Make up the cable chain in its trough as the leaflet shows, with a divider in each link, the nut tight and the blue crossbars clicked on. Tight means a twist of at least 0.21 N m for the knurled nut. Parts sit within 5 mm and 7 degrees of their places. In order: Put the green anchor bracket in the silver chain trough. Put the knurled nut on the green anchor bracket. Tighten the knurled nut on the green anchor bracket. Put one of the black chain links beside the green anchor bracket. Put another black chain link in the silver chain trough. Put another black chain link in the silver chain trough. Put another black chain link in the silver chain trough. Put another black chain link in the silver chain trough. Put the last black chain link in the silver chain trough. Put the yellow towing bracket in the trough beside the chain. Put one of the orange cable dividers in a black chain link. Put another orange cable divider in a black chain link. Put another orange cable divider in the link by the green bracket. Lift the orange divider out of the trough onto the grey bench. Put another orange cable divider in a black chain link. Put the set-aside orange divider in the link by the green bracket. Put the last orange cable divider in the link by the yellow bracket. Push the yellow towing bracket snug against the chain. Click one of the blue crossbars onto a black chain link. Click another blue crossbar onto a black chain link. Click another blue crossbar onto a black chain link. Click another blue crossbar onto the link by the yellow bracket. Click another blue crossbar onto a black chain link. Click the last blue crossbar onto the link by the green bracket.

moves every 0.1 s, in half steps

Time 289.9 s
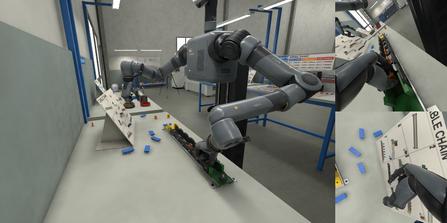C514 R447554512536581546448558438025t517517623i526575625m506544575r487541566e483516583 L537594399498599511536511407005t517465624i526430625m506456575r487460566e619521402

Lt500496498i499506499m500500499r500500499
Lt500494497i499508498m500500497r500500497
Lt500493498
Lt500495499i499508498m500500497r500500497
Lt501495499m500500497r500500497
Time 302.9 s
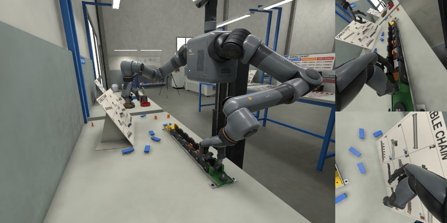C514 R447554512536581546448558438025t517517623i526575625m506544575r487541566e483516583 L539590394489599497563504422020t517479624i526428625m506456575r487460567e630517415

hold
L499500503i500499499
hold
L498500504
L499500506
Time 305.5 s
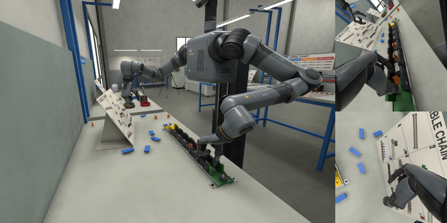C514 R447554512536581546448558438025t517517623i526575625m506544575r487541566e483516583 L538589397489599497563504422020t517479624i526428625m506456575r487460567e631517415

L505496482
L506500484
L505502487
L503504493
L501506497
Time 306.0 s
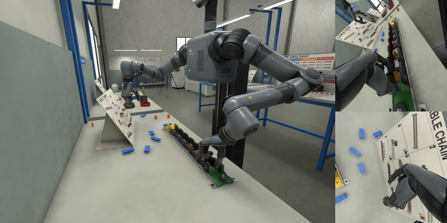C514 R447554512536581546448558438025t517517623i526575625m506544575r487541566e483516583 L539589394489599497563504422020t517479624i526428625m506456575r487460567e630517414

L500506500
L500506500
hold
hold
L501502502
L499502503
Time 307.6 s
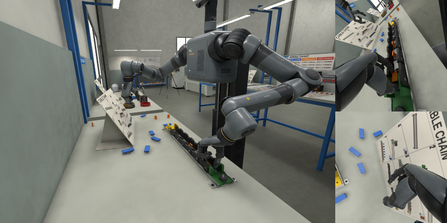C514 R447554512536581546448558438025t517517623i526575625m506544575r487541566e483516583 L538590396489599497563504422020t517479624i526428625m506456575r487460567e630518415

hold
Li500499500
L499504503
hold
L498502504
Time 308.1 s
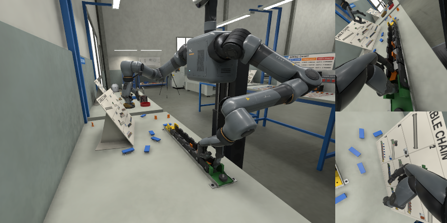C514 R447554512536581546448558438025t517517623i526575625m506544575r487541566e483516583 L538591396489599497563504422021t517479624i526427625m506456575r487460567e630518415

L498504504
L498504504i500501500
L498504504
L499504506
L499504506
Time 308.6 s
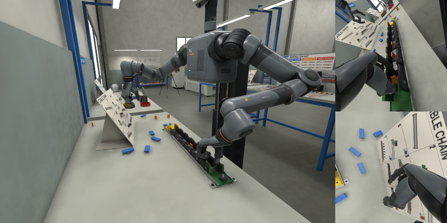C514 R447554512536581546448558438025t517517623i526575625m506544575r487541566e483516583 L537592397490599497563504422020t517479624i526428625m506456575r487460567e630518415

hold
L499502503
L498504504
hold
L499502503
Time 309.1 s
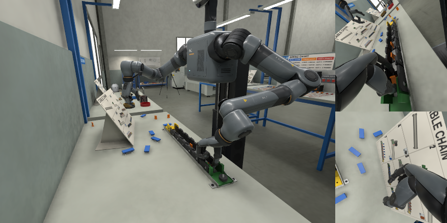C514 R447554512536581546448558438025t517517623i526575625m506544575r487541566e483516583 L537593398489599497563504422020t517479624i526428625m506456575r487460567e630518416

L499504503
hold
hold
hold
L500492500
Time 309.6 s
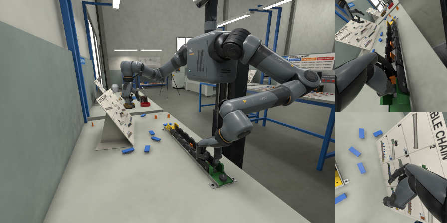C514 R447554512536581546448558438025t517517623i526575625m506544575r487541566e483516583 L537593399489599497563504422020t517479624i526428625m506456575r487460567e630519416

L502484499
L503482493
L502482489
L506488484
L508494480
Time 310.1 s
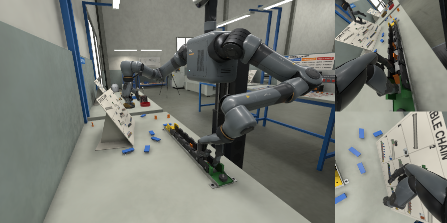C514 R447554512536581546448558438025t517517623i526575625m506544575r487541566e483516583 L538589396490599497563504422020t517479624i526428625m506456575r487460567e631517415

L507500481
L504502485
L503504491
L502506496
L502506499
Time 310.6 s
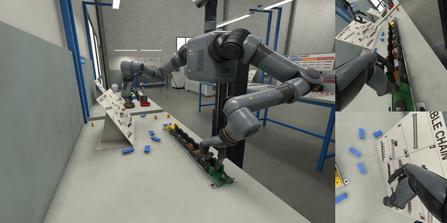C514 R447554512536581546448558438025t517517623i526575625m506544575r487541566e483516583 L539590393490599497563504422020t517479624i526428625m506456575r487460567e630517414

L500504500
L500504500
L500504500i500499500
L499504503
L499504506i500498500
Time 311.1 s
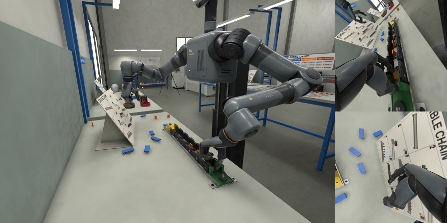C514 R447554512536581546448558438025t517517623i526575625m506544575r487541566e483516583 L539590393489599497563504422019t517479624i526430624m506456575r487460567e630517414

L497504507
L497504507i500496501
L497504507
L497502507
L497500507i500501500
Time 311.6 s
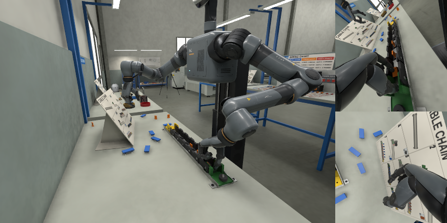C514 R447554512536581546448559438025t517517623i526575625m506544575r487541566e483516583 L538591395490599497563504422021t517479624i526427625m506456575r487460567e630517415

L497500507
L497502507
L499502506
L499502503
hold
Li500499500
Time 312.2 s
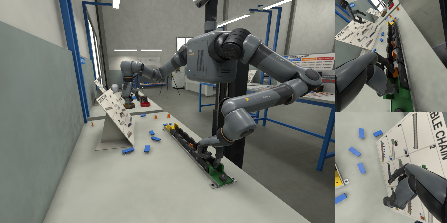C514 R447554512536581546448558438025t517517623i526575625m506544575r487541566e483516583 L538591396489599497563504422020t517479624i526429625m506456575r487460567e630518415

hold
hold
L501502502i500499500
L499502503i500499500
L499502506
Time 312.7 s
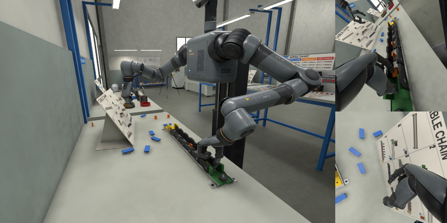C514 R447554512536581546448558438025t517517623i526575625m506544575r487541566e483516583 L538591397489599497563504422020t517479624i526429625m506456575r487460567e630518415

L499504506
L499504506
L499502506
hold
hold
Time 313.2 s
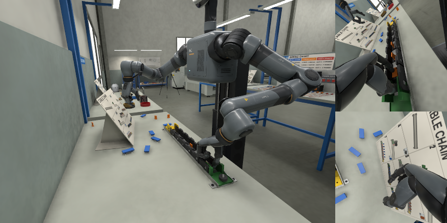C514 R447554512536581546448558438025t517517623i526575625m506544575r487541566e483516583 L538592398489599497563504422020t517479624i526428625m506456575r487460567e630518415

hold
L503498501
L503494501
L503492501
L501492502
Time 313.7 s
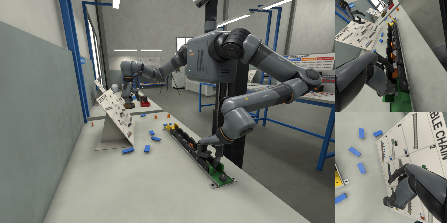C514 R447554512536581546448558438025t517517623i526575625m506544575r487541566e483516583 L538591398490599497563504422020t517479624i526428625m506456575r487460567e631517416

L498492504
L496494505
L497500507
L497504507
L499504506
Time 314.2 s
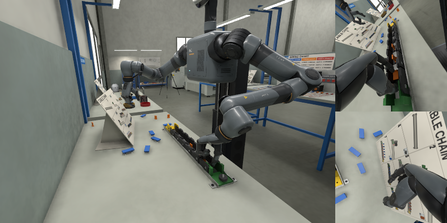C514 R447554512536581546448558438025t517517623i526575625m506544575r487541566e483516583 L537590400490599497563504422020t517479624i526428625m506456575r487460567e631517416

L499506503
hold
L500504500
hold
L499502503
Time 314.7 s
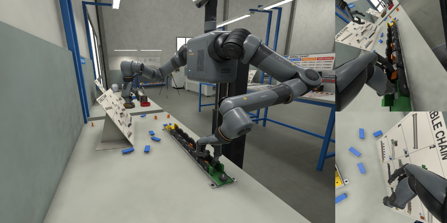C514 R447554512536581546448558438025t517517623i526575625m506544575r487541566e483516583 L537591400489599497563504422020t517479624i526428625m506456575r487460567e631518416

L499502503
L499502503
L499504503
L498504504
L498504504
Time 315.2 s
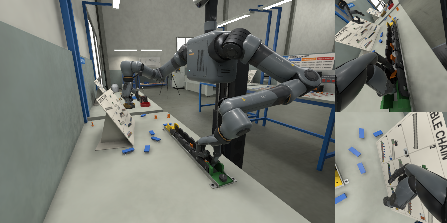C514 R447554512536581546448558438025t517517623i526575625m506544575r487541566e483516583 L537592401489599497563504422020t517479624i526428625m506456575r487460567e630518416

L499504503
L499506503
L499506503i500501500
L500504500
hold
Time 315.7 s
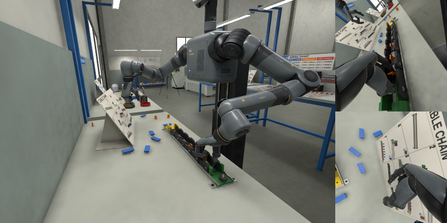C514 R447554512536581546448558438025t517517623i526575625m506544575r487541566e483516583 L537593401490599497563504422020t517479624i526427625m506456575r487460567e630518416

Lt500501499
hold
Li500501500
L500502500500504500500t501501500
L498504501500508500500
L498504501500508500500
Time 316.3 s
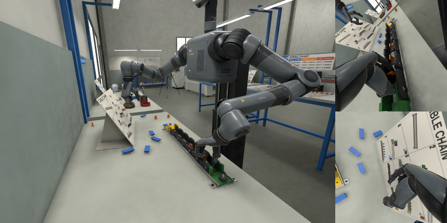C514 R447554512536581546448558438025t517517623i526575625m506544575r487541566e483516583 L537593401489599497561504421021t517480623i526428625m506456575r487460567e630519415

L497504502500508500500
L497504502500510500500
L497504502500510500500
L498504501500506500500
L498506501500504500500t499499500
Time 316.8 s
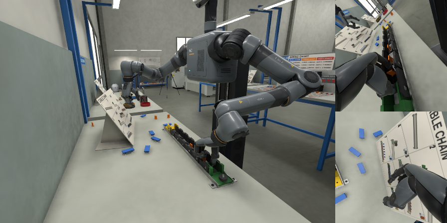C514 R447554512536581546448558438025t517517623i526575625m506544575r487541566e483516583 L536594402489599498554505416021t517480623i526428625m506457574r487460567e628519413

hold
Lm500499501
hold
hold
L499500503
L497496507501500497500m500499502
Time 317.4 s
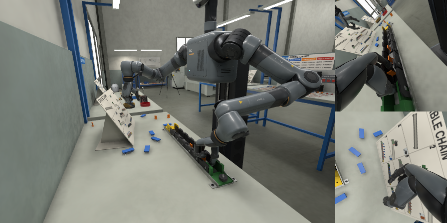C514 R447554512536581546448558438025t517517623i526575625m506544575r487541566e483516583 L536594402489599499553505416020t516479623i526428625m506456575r487460567e628519413

L495494511501494494500
L495496511502488492500
L497498509502488492500m500500499
L498496508501492494500
L497496507501494497500
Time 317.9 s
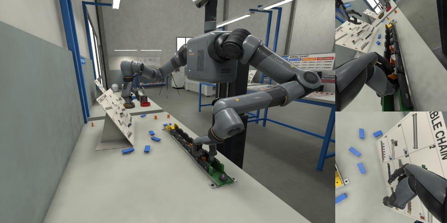C514 R447554512536581546448558438025t517517623i526575625m506544575r487541566e483516583 L535593405495600499560502420021t516479623i526428625m506456575r487460567e628519413

L498496504501496497500
hold
hold
hold
L498498504498498501500t501496500i500505500
L497496507
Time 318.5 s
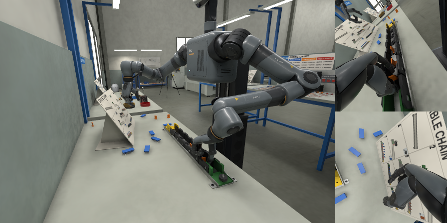C514 R447554512536581546448558438025t517517623i526575625m506544575r487541566e483516583 L534592406496600499562502421019t516479623i526429625m506456575r487460567e628519413

Lt500496500i499505500
Lt500497500i500505500
Lt500497500i500505500
Lt500497500i500505500
Lt500496500i500505500
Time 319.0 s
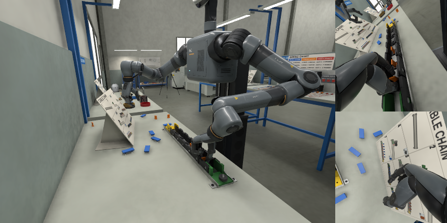C514 R447554512536581546448558438025t517517623i526575625m506544575r487541566e483516583 L534592406496600499562502422010t517473623i525438625m506456575r487460567e628519414

Li500505500
Lt500496500i500505500
Lt500496500i500506500
Lt500496500i500506500
Lt500496500i500506499
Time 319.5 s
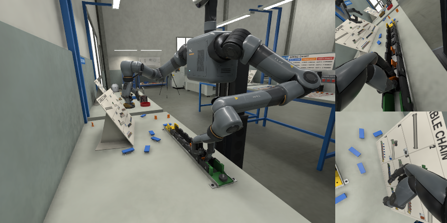C514 R447554512536581546448558438025t517517623i526575625m506544575r487541566e483516583 L534592406495600499562502422000t517467623i524446625m506456575r487460567e628519414

Lt500496500i500504499
Lt500496500i500502500
Lt500498499i500503499
Lt500495498i499508497m500501497r500500497
hold
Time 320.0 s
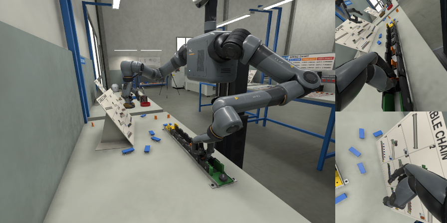C514 R447554512536581546448558438025t517517623i526575625m506544575r487541566e483516583 L534592406495600499562502422000t517465623i524449625m506456574r487460566e628519414

Lt501494499m500500497r500500497
Lm500500497r500500497
Lm500500497r500500497
Lm500500497r500500497
hold
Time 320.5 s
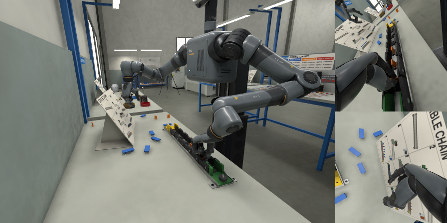C514 R447554512536581546448558438025t517517623i526575625m506544575r487541566e483516583 L534592406495600499562502422000t516464623i524449625m506456569r487460561e628519414

Lm500500497r500499498
hold
hold
L500496500m500499499r500499499
L501492502
